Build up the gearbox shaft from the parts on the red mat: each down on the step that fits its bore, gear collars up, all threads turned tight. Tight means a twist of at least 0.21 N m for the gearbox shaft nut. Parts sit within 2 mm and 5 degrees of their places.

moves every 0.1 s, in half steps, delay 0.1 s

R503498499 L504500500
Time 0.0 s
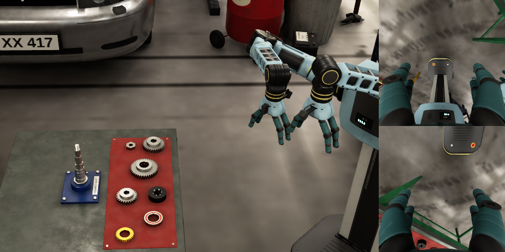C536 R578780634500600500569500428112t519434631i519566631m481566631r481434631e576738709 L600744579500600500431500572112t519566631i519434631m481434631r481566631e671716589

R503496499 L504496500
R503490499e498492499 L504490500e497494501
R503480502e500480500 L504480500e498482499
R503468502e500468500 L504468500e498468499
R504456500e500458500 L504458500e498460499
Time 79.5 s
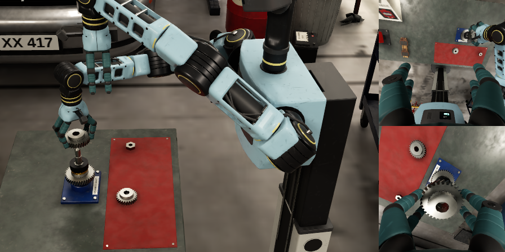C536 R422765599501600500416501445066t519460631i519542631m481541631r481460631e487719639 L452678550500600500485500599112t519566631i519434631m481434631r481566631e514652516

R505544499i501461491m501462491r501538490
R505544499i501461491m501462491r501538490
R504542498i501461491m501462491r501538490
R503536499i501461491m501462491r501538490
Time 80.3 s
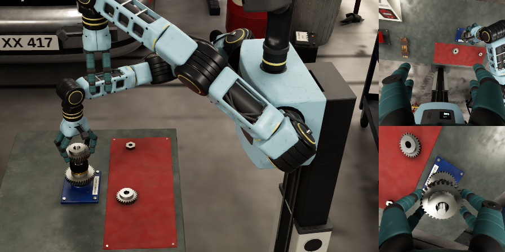C536 R422778599500600500416500445066t519459631i519542631m481541631r481460631e488724638 L452678551500600500485500599112t519566631i519434631m481434631r481566631e514652516

Ri502461491m502462491r502538490
R503494499i502461491m502462491r502538490
Ri502461491m502462491r502538490
Ri502461491m502462491r502538490
R504494498i502461491m502462491r502538490
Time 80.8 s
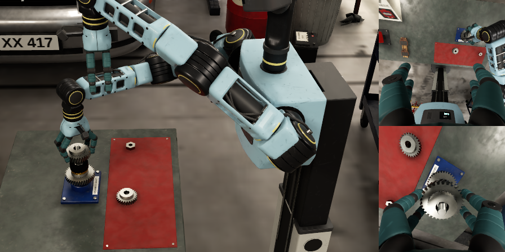C536 R422778599500600500416500445066t519459631i519542631m481541631r481460631e488724638 L452678551500600500485500599112t519566631i519434631m481434631r481566631e514652516

R504498498i502461491m502462491r502538490
R504502498i502461491m502462491r502538490
R504504498i502461491m502462491r502538490
R504506498i502461491m502462491r502538490
R505506499i502461491m502462491r502538490
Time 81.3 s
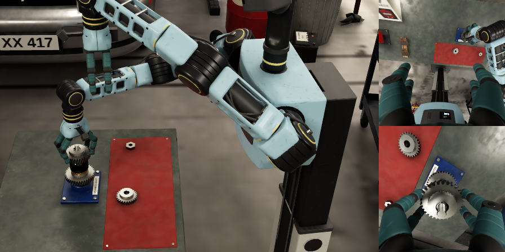C536 R422779599500600500416500445066t519459631i519542631m481541631r481460631e488724637 L452678551500600500485500599112t519566631i519434631m481434631r481566631e514652516

R504508498i502461491m502462491r502538490
R503508499t499523497i502461491m502462491r502538490
R503506499i502461491m502462491r502538490
R504506498i502461491m502462491r502538490
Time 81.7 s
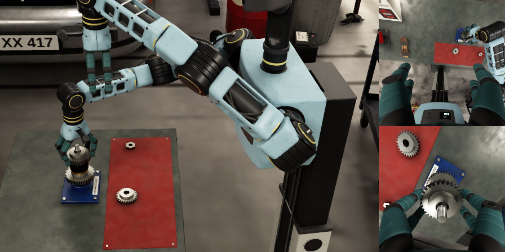C536 R422782599500600500416500445067t519459631i519542631m481541631r481460631e489725637 L452678551500600500485500599112t519566631i519434631m481434631r481566631e514652516

R504506498i502461491m502462491r502538490
R504506498i502461491m502462491r502538490
R503506499i502461491m502462491r502538490
R503508499i502461491m502463491r502538490
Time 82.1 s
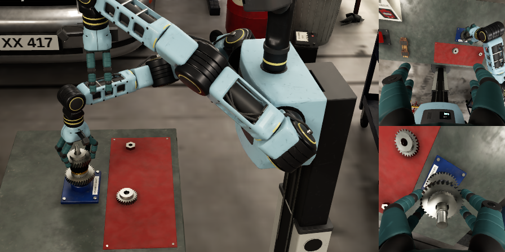C536 R422784599500600500416500445067t519459631i519542631m481541631r481460631e489725636 L452678551500600500485500599112t519566631i519434631m481434631r481566631e514652516

R503508499i502461491m502463491r502538490
R504508498i502461491m502463491r502538490
R504504498i502461491m502463491r502538490
Ri502461491m502463491r502538490
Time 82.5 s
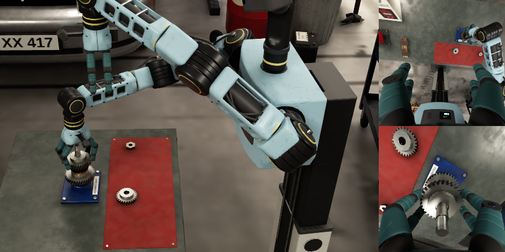C536 R422786599500600500416500445067t519459631i519542631m481541631r481460631e489726636 L452678551500600500485500599112t519566631i519434631m481434631r481566631e514652516

R504500498t499512499i501480498m501480498r501520497
Rt501500500i500499500m500499500r500499500
Rt500498500i500502500m500502500r500498500
Rt500496500i500504500m500504500r500496500
Rt500493500i500507500m500507500r500493500
R503500499t499493500i500507500m500508500r500492500
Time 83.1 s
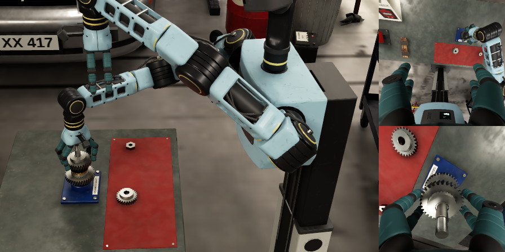C536 R422786599500600500416500445073t519456631i519545631m481544631r481456631e489726636 L452678551500600500485500599112t519566631i519434631m481434631r481566631e514652516

Rt500496500i500504500m500505500r500495500
Ri500501500m500501500r500498500
Ri500499500
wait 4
R505498499
hold
hold
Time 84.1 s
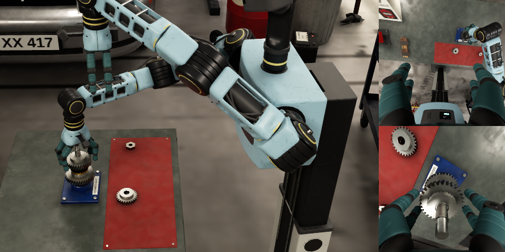C536 R422787599500600500416500445083t519450631i519549631m481549631r481451631e489726636 L452678551500600500485500599112t519566631i519434631m481434631r481566631e514652516

hold
R503470499
R503438499
R503402499
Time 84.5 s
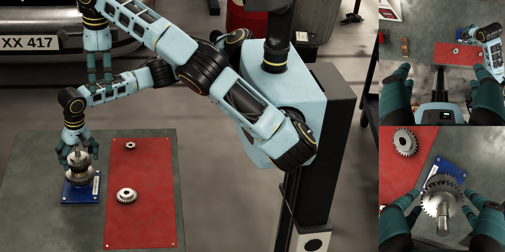C536 R422784599500600500416500445083t519450631i519549631m481549631r481451631e489726636 L452678551500600500485500599112t519566631i519434631m481434631r481566631e514652516

R508384498t500506500i500495500m500496500r500505500
R531390490
R561416482t500506500i500495500m500496500r500505500e504486532
R592466472t500504500i500495500m500496500r500505500e520510541
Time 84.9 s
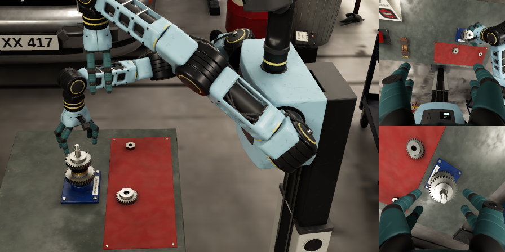C536 R424767598499600500416499445074t519455631i519546631m481546631r481454631e488722640 L452678551500600500485500599112t519566631i519434631m481434631r481566631e514652516

R608514468i500496500m500496500r500504500
R608560468t500502500m500498500
R598588471t500507500i500491500m500491500r500509500
R586608475t500502500i500497500m500497500r500503500
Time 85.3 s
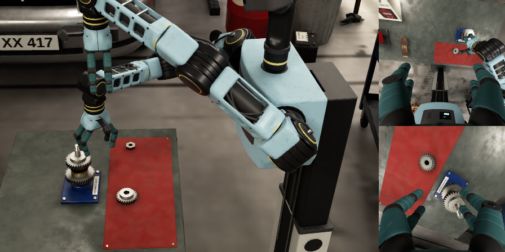C536 R440770593499600500416499445067t519458631i519542631m481543631r481458631e493725647 L452678551500600500485500599112t519566631i519434631m481434631r481566631e514652516

R578616476t500499500i500501500m500499500r500500501
R573616477t500497500i500503500r500497500
R569612480
R560596484
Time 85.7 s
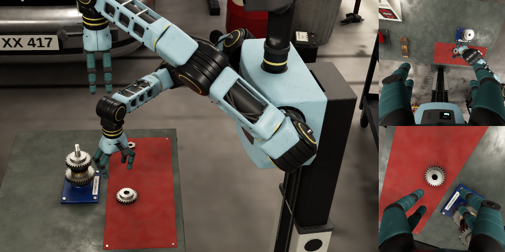C536 R453789589500600501416500445065t519459631i519540631m481541631r481460631e500734649 L452678551500600500485500599112t519566631i519434631m481434631r481566631e514652516

R547574486
R531544490
hold
R506506497
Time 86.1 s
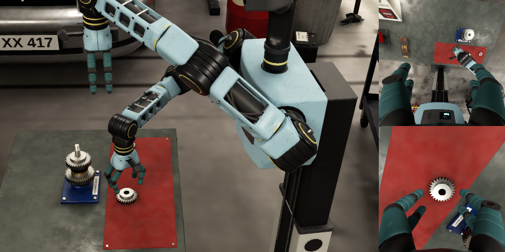C536 R460801588500600500416500445065t519459631i519541631m481541631r481459631e504739649 L452678551500600500485500599112t519566631i519434631m481434631r481566631e514652516

hold
hold
hold
R504518498
R502540497
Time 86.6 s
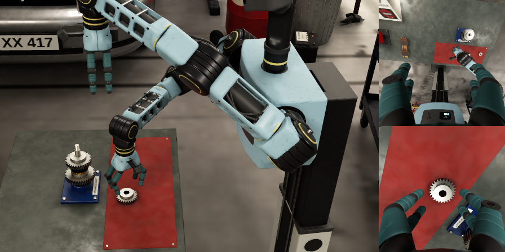C536 R460802587500600500416500445065t519459631i519541631m481541631r481459631e505739649 L452678551500600500485500599112t519566631i519434631m481434631r481566631e514652516

R502554497
R502556497
R503546499
R504534498
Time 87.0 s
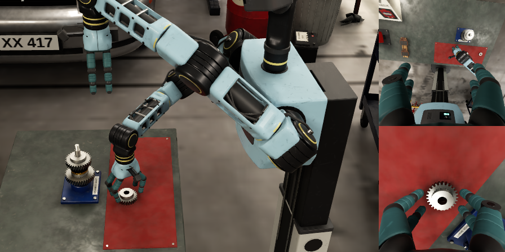C536 R460810587500600500416500445065t519459631i519541631m481541631r481459631e505742647 L452678551500600500485500599112t519566631i519434631m481434631r481566631e514652516

R503518499
hold
hold
Rt500506500i500494500m500494500r500506500
Rt500512500i500488500m500488500r500512500
